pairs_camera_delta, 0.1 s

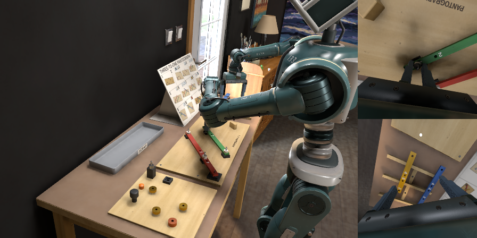R 279 -125 1551, -5 90 43, -97 6 -24, 109. L 132 35 1348, -4 90 44, -39 39 -83, 22. Base. Camera 642, 4 -90 -43

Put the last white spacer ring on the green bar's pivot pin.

R: position x=+16 y=+10 z=+1 rotation rx=-0.7 ry=+14.4 rz=+6.9 grip=-39 | L: position x=+1 y=-9 z=-6 grip=+6 | base forward=+0 left=+0 turn_left=+0.0
